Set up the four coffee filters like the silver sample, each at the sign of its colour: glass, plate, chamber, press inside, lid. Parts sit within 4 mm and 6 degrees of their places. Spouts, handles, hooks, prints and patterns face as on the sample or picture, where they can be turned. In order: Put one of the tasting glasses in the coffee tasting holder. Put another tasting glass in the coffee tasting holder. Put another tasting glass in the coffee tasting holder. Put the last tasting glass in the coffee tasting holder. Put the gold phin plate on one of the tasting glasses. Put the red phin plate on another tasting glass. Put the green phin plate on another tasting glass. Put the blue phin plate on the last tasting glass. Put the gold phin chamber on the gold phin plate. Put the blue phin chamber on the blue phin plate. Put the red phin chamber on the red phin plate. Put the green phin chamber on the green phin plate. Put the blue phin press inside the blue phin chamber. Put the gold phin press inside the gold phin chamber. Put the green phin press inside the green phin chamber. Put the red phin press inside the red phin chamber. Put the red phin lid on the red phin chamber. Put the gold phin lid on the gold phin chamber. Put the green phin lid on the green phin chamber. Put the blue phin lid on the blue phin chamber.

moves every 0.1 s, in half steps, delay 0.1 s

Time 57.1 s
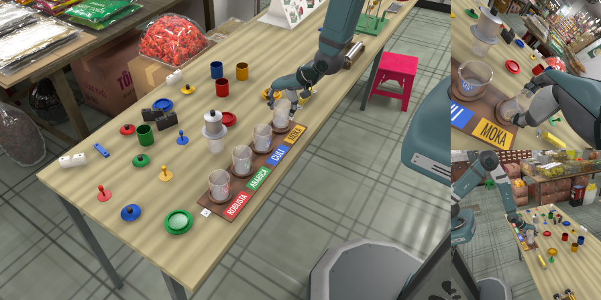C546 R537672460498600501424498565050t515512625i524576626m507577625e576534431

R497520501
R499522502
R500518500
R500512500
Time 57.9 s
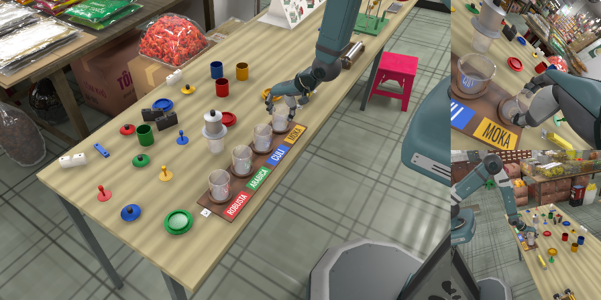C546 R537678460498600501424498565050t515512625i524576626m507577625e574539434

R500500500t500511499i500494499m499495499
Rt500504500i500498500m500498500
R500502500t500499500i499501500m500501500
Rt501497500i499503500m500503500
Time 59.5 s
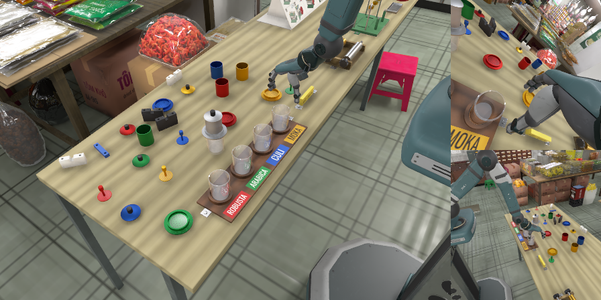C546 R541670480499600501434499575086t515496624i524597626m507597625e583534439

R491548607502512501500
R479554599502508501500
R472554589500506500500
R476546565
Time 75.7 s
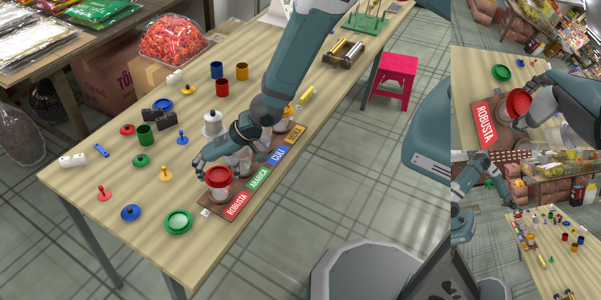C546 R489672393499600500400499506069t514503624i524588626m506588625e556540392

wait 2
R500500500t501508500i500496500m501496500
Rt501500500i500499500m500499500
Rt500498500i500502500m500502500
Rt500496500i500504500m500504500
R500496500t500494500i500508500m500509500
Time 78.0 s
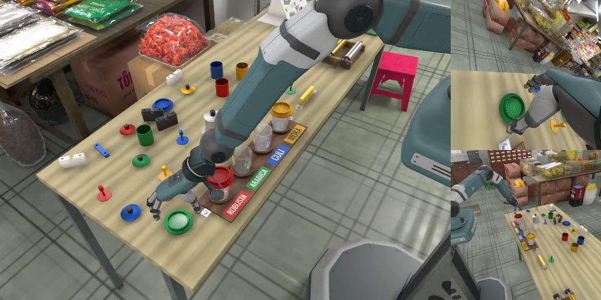C546 R462684372499600500400499493085t515496624i524597626m506597626e546563382

hold
hold
hold
R502510501
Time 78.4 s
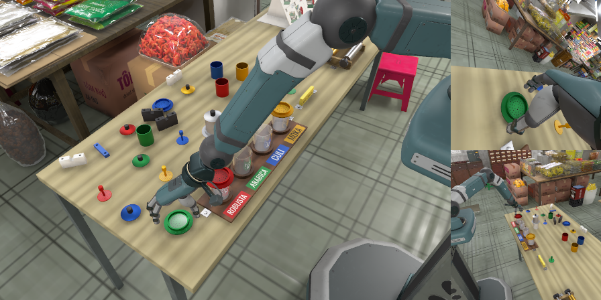C546 R462686372498600500400498493085t515496624i524597626m506597626e545564382

R502520501
R502526501
R502526501
R500518500
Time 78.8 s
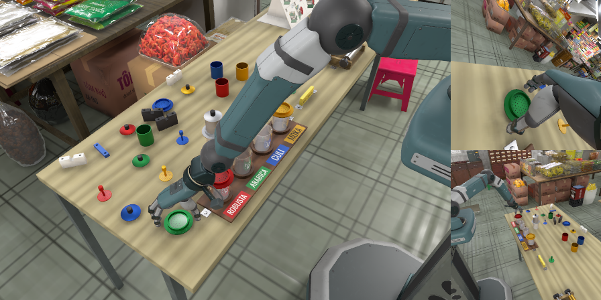C546 R462690372498600500400498493085t515496624i524597626m506597626e544567382

R500512500
hold
hold
Rt500506500i500496500m500495500
hold
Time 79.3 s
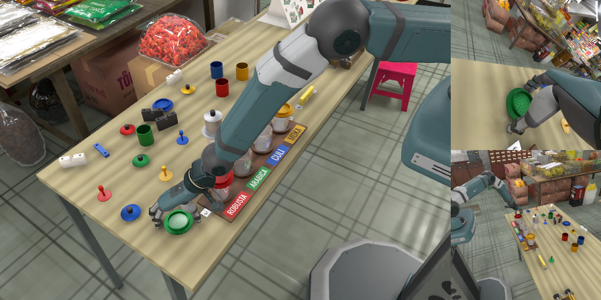C546 R462692372498600500400498493084t515497624i524596626m506596625e544569382

Ri500496500
Rt500506500i500496500m500495500
Rt500507500i500496500m500495500
Ri500496500m500495500
Rt500503501i500496500m500495500
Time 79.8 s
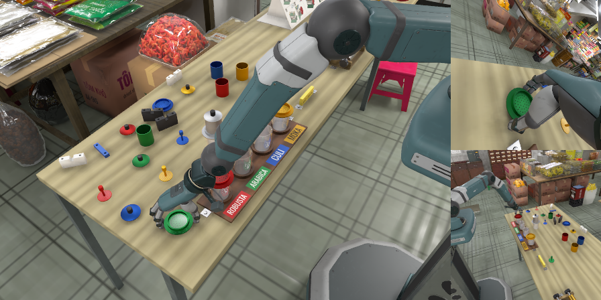C546 R462691372498600500400498493072t515502624i524589625m506589625e544569382

Rt500506501i500499500m500498500
Rt501515500i500495500m500495499
Rt501523499i499491500m500492499
Rt501525499i499490500m500490499
Rt501524498i499489500m500489499
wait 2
Rt501522499i499490500m500491499
R500496500t501520499i499491500
R499472502t501519499i499492500m500492499
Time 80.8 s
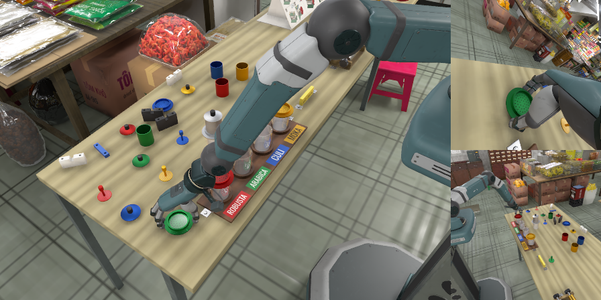C546 R462691372499600500400499493069t515504624i524589625m506588625e544568382

R501442506t501518499
R508412517500502500500t501517499m500493499
R516398530500504500500i499492500
R526402548500508500500t501516500
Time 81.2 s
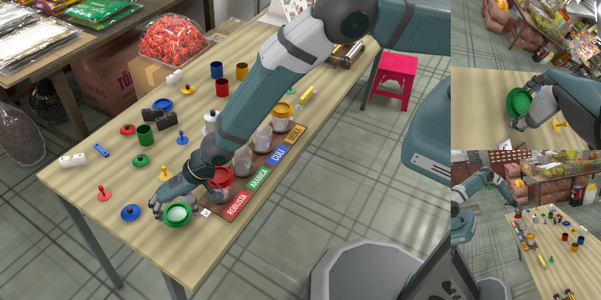C546 R463678374498600500400498494069t515504624i524589625m506589625e548555383

R536414565500512500500i499493500
R548434580501514498500
R559452588501516498500m500493500
R572474591501518498500t501515500
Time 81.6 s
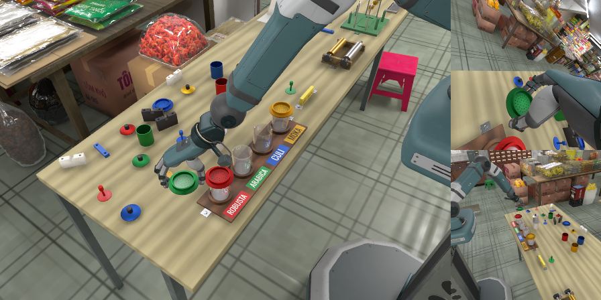C546 R471662388498600500400498502069t515504624i524589625m506589625e556539390

R580488589500518500500
R587504582501518498500
R592514575501518498500
R593524567501516498500
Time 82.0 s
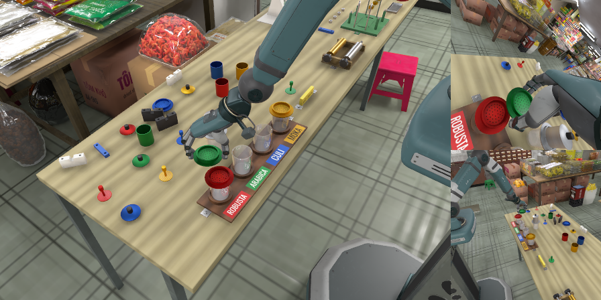C546 R488661404498600500401498515070t515504624i524589625m506589625e562532398

R589530554501514498500
R568530538501510498500
R544526524500508500500
R520516513
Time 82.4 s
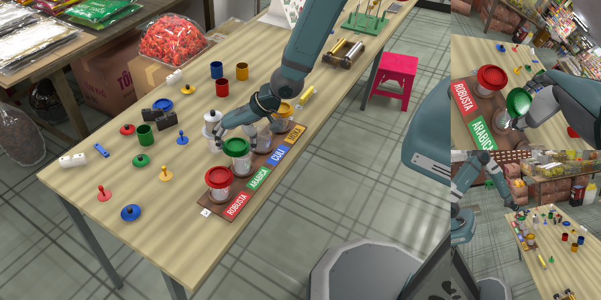C546 R503666414498600500403498524070t515504624i524589625m506589625e564532403

hold
R501500503501500498500
hold
hold
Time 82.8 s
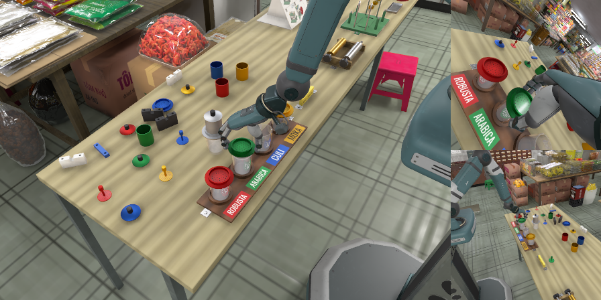C546 R505668415498600500403498525070t515504624i524589625m506589625e563532404

R502504501
R503510499
R503516499
R500516500
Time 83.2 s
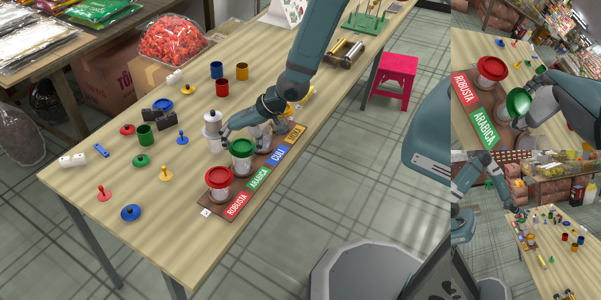C546 R505669415499600500403498525070t515504624i524589625m506589625e562534404

R500514500
R500510500
R500506500
hold
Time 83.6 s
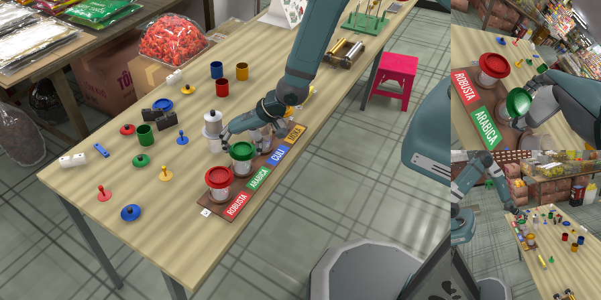C546 R505672415499600500403498525070t515504624i524589625m506589625e561535405

hold
hold
Rt500507500i500496500m500496500
Rt500501500i500499500m500499500
Rt500498500i500502500m500502500
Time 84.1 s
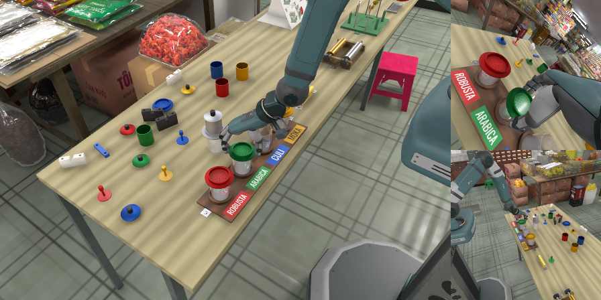C546 R505672415498600500403498525071t515504624i524589625m506589626e561536405

Rt500496500i500504500m500504500
Rt500493500i500507500m500508500
R500502500i500506500
Rt500497500m500504500
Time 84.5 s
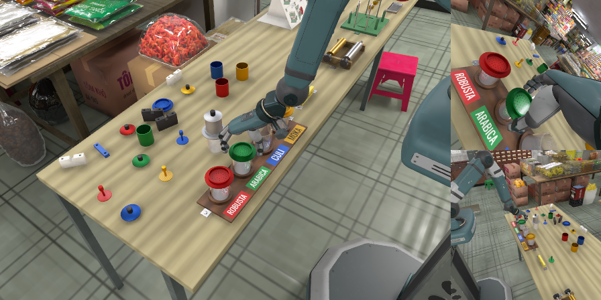C546 R505672415498600500403498525084t515497624i524596625m506596626e561536405

R500500500i500501500
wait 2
R500498500
R500494500
R500486500
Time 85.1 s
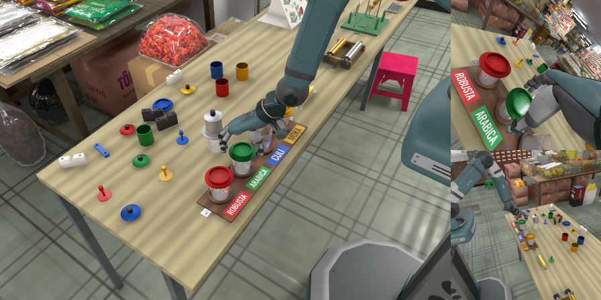C546 R505672415498600500403498525086t515496624i524597625m506597626e561535405

R500474500
R502460501
R502448504
R504436519500504500500
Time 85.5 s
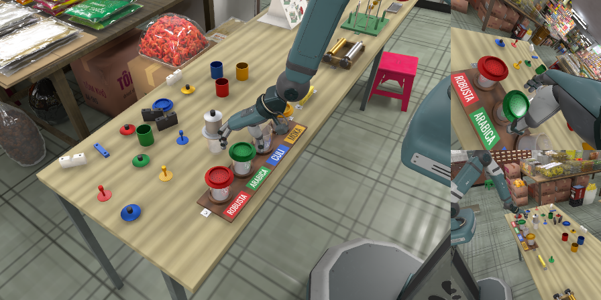C546 R505666415498600501403498525086t515496624i524597625m506597626e566529404

R506426545500510500500
R504428570500516500500
R498444590500520500500
R484466603500520500500
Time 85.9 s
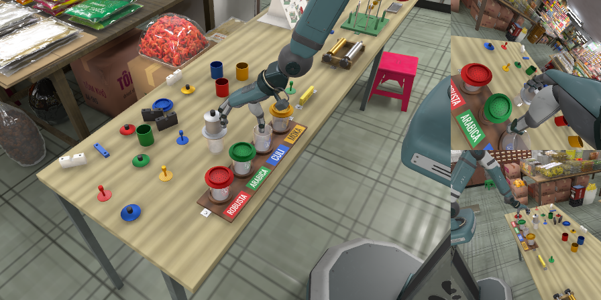C546 R506651425498600501405498533086t515496624i524597625m506597626e575521406

R471488608500518500500
R460512603501516498500
R451536592500512500500
R450558575500508500500
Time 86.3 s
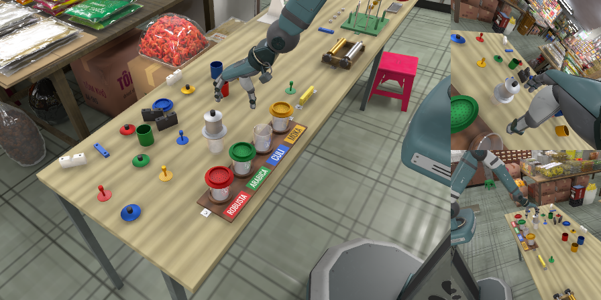C546 R499650446499600500410499544086t515496624i524597625m506597626e572528415

R456580555502504501500
R471594533502502501500
R486600514
R497590505
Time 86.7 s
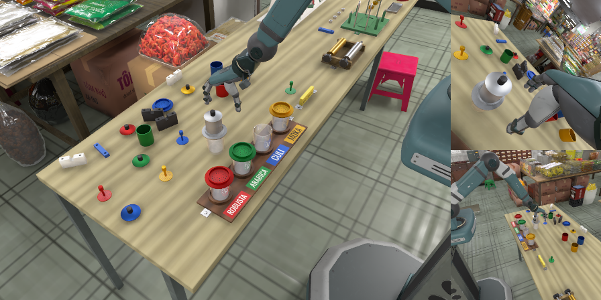C546 R491667456499600500412499547086t515496624i524597625m506597626e562544422

R502568501
R503540499
hold
hold
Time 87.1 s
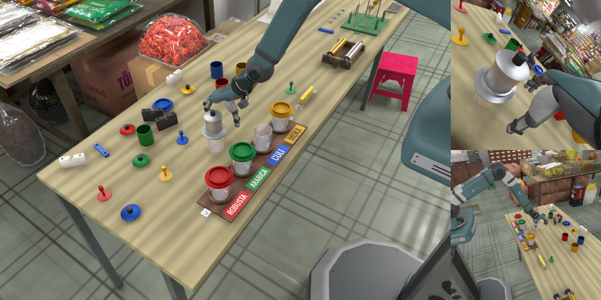C546 R491679456499600501412499547086t515496624i524597625m506597626e559551424

hold
hold
B501500500
B508500500
B522500500
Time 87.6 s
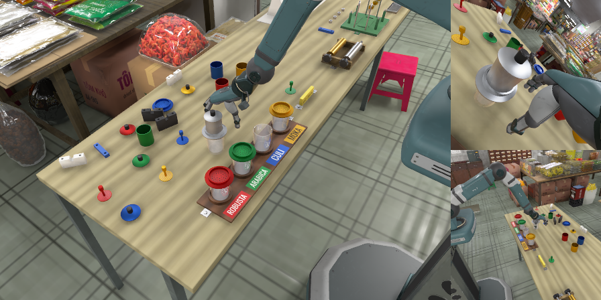C546 R491679456499600501412498547086t515496624i524597625m506597626e558551425

R496502502 B538500500
B551500500
B559500500
B561500500
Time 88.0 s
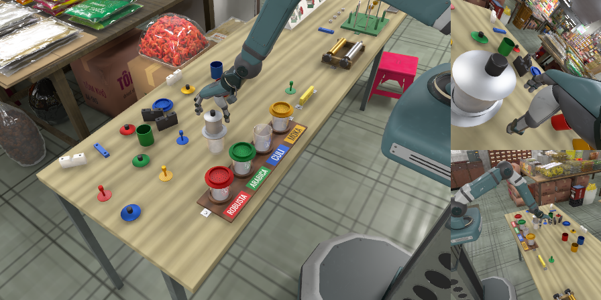C546 R479679467499600501412498547086t515496624i524597625m506597626e544551437

B557500500
B549500500
B537500500
B521500500
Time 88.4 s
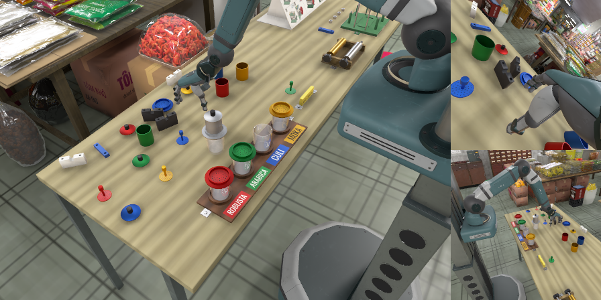C546 R462679482499600501412499547086t515496624i524597625m506597626e529551451

hold
hold
hold
hold
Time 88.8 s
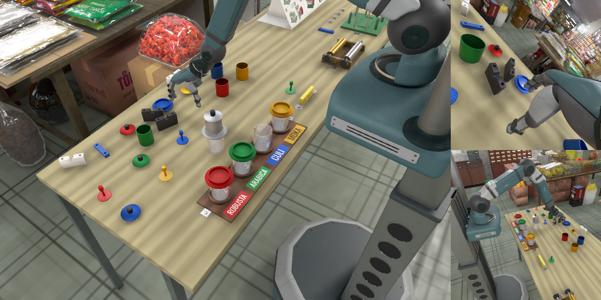C546 R460679483499600501412498547086t515496624i524597625m506597626e527551452

R499502502
hold
hold
R481502511
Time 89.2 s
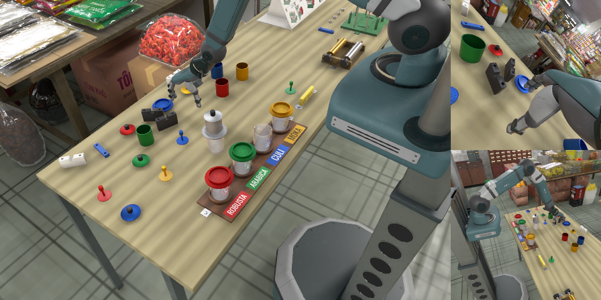C546 R460679484499600501412498547086t515496624i524597625m506597626e527551452

R458504520
R436508532
R424510538
R420516541
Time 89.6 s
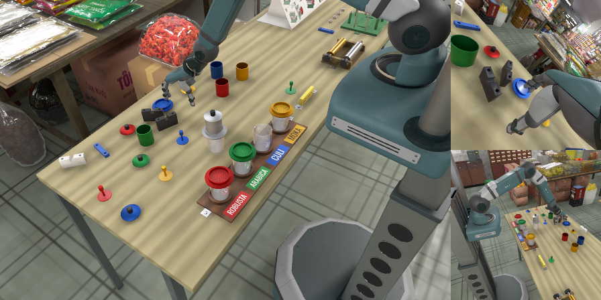C546 R450680488499600501412499547086t515496624i524597625m506597626e524559453

R427520538
R446522527
R468520515
R487512506
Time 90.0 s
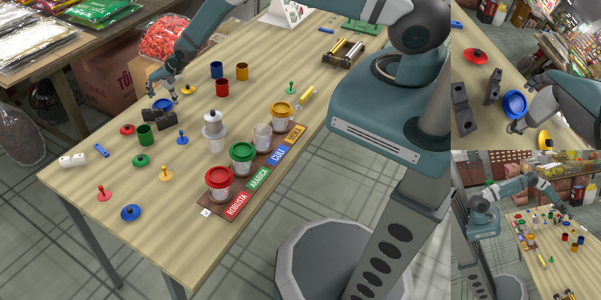C546 R437684495499600500412499547086t515496624i524597625m506597626e521572455

R496506502
hold
hold
R503510499
